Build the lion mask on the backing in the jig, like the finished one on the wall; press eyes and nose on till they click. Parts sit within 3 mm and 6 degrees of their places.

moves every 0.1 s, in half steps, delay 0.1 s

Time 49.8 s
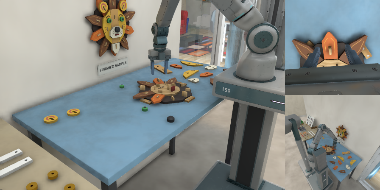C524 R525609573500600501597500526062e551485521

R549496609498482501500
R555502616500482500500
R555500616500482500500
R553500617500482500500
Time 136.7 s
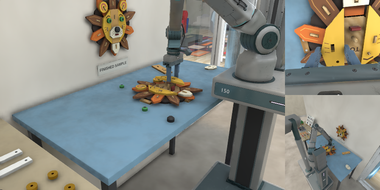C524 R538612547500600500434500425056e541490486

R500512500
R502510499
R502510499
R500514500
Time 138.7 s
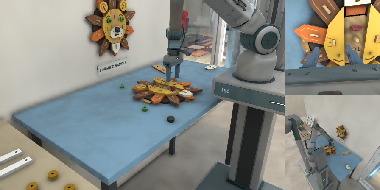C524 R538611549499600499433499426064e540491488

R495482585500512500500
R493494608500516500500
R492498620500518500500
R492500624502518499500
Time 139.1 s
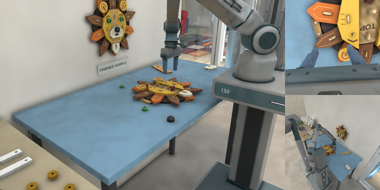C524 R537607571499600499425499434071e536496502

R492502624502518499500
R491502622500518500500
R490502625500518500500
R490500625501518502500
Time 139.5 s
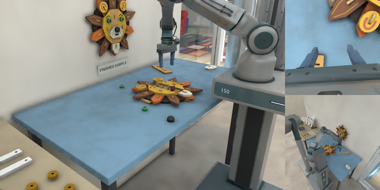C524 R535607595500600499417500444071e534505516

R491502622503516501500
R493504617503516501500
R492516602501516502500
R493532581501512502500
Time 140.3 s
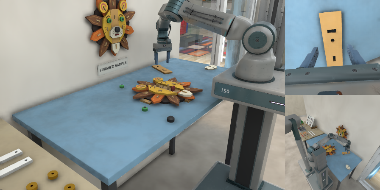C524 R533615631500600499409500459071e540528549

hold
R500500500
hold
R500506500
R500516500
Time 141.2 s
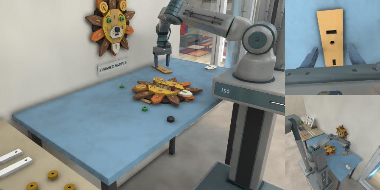C524 R532621632500600500409500459071e540531550

R500508500
R500504500
R500502500
R502502499500502500460
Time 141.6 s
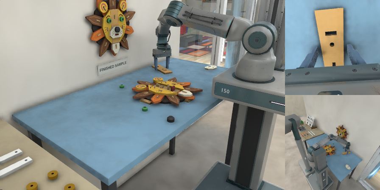C524 R532624632500600500409500459071e539533550

R502500499500502500460
R500500500500500500460
R499498498500498500490
R499500498500500500490
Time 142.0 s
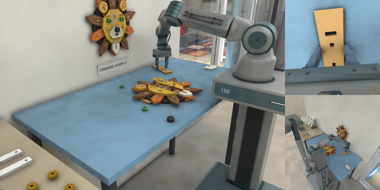C524 R532624632500600500408500460054e539533550

R500500500500500500490
hold
hold
hold
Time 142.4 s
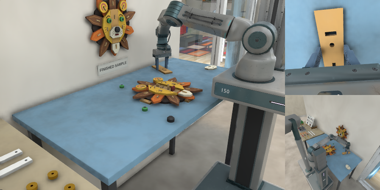C524 R532624632500600500409500459054e539533550

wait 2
R500486500
R499468498
R499446485500498500500e490468476
R499432467500496500500
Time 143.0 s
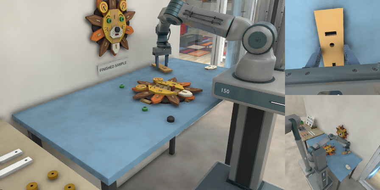C524 R532618631500600500409500459054e539529548

R496434437500492500500
R496448411501488497500
R495470385499486498500
R495488371499484498500
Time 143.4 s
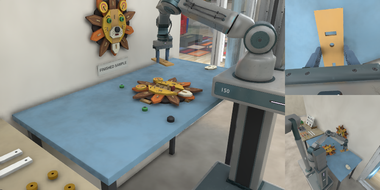C524 R531607612500600500412500452054e534515531

R497496366499482498500
R496498364499482498500
R497500366499484498500
R497500366500484500500e509456395
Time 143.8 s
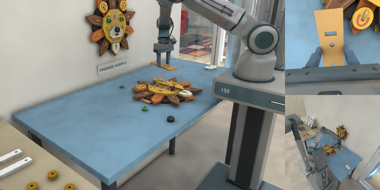C524 R530607584500600500419500441054e533502508

R497500366500482500500
R495498367499482498500
R494498369499484498500
R494500374500484500500
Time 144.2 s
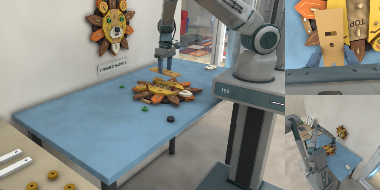C524 R529607555500600500427500431054e538493486

R496502393500486500500
R498506419499490498500
R499510452497494499500
R498510479
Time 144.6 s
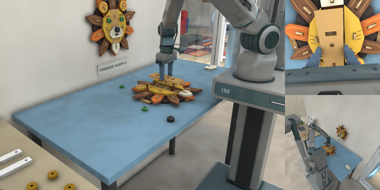C524 R529608537500600500433501426054e544489474

R499506494
hold
hold
R500500500
hold
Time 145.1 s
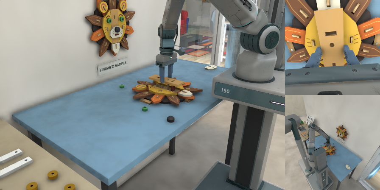C524 R529609536500600500433500426054e544489474

R500506500501500502500
R501510502502500504500
R501512502
R502512499
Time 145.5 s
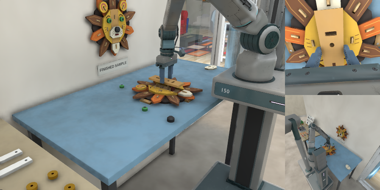C524 R529611536499600500433499425054e543490475

R501512497
R500512500
R500514500
R500520500
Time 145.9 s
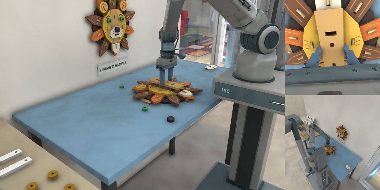C524 R529613536499600500433499425054e542491476

R500522500
R500520500
R500512500
hold
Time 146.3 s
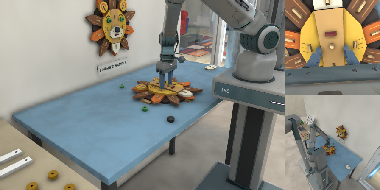C524 R529617536499600500433499425054e539494478

hold
R500500500500500500510
R500500500500500500508
hold
hold
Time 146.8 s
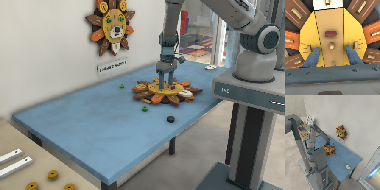C524 R529617536499600500433499425061e539494478

R500494500
R501484502
R504468505500498500500
R510454511500496500500
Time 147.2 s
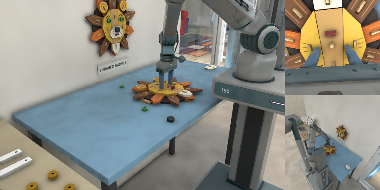C524 R529616536499600500433499425062e540493477

R522456527500488500512
R542474549500480500500
R559490571499472498500
R572496587499466498500
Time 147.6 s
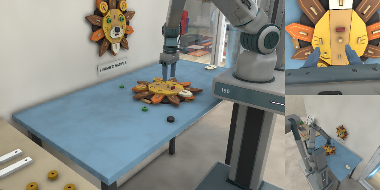C524 R535608544498600500442499418062e545486485

R582500595499462498500
R586500598500460500500
R584500599500458500500
R583500597499458498500
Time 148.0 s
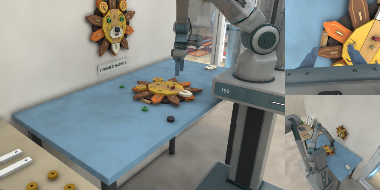C524 R553608564498600499468499405074e547484509

R583500597501460497500
R583500597502460499500
R583500597500460500500
R584500599500460500500
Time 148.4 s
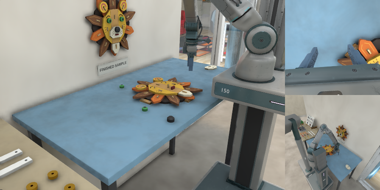C524 R571608585499600500498500400074e554487530

R584500599500460500500
R583500597500460500500e541528584
R583500597502460499500
R583500597502460499500
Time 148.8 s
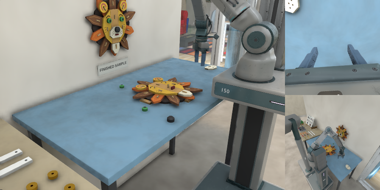C524 R589608607499600499528499404074e563492549

R583502597500460500500
R582504595500462500500
R570514584500466500500
R556530564502472499500
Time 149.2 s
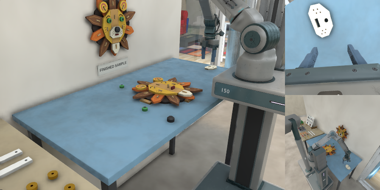C524 R607608628500600499554499416074e576501565

R536536542503482501500
R519532524503490501500
R507522510
hold
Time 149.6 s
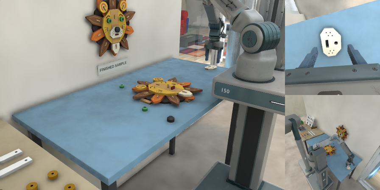C524 R613615636500600500564500423074e581506571

R500502500500500500500
hold
hold
R497512499
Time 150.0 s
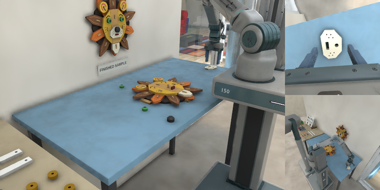C524 R613616636500600500564500423074e581507572

R496526500500502500500
R496536500
R496534500
R500524500
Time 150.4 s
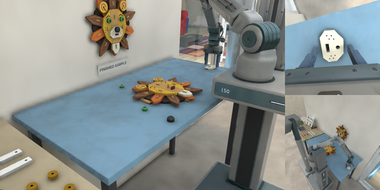C524 R613622636500600500564500423074e581511574

R502514499500502500460
R500506500500502500460
R499504498500500500460
R499502498500498500490
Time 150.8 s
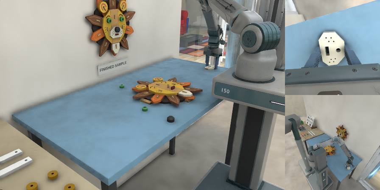C524 R613624636500600500563500422057e581512574

R500502500500500500490
R500502500500500500490
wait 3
R500488500
R497472499
R492450493500492500500
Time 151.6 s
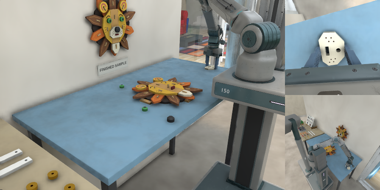C524 R613623636500600500563500423057e581511573

R486434480500482500500
R473434464500468500500
R460446446499452498500
R448468430499438498500
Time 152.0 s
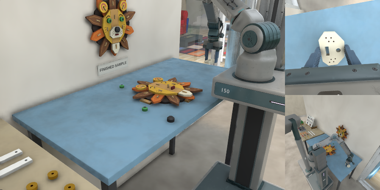C524 R608610630500600500576501435057e579498564

R441488420500428500500
R437498417498424501500
R436498415497424499500
R436498415497424499500
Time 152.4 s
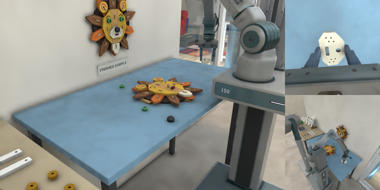C524 R596608613500600500599500484057e578486552

R436498415500424500500
R436500415500424500500
R436500415498424501500
R436500415498424501500
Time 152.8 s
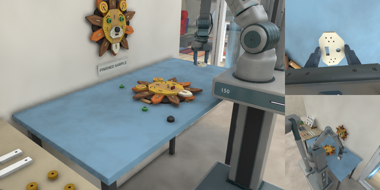C524 R582608595500600500592500540057e578477542

R437500417498424501500
R436498415500426500500
R436498415500426500500
R435500414500424500500
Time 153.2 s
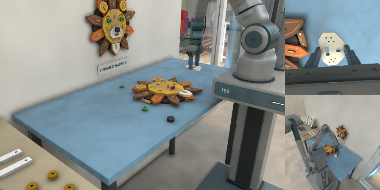C524 R568607577500600500556500583057e577472533

R436500415498424501500
R436500415498424501500
R438500415500424500500
R436498415500424500500
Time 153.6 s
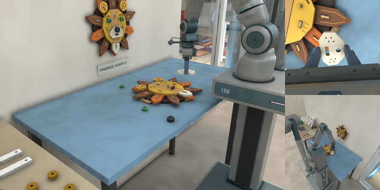C524 R555608558500600500501500600057e575470525

R436498415498424501500
R439500416498426501500
R441502420500430500500
R450504433500442500500
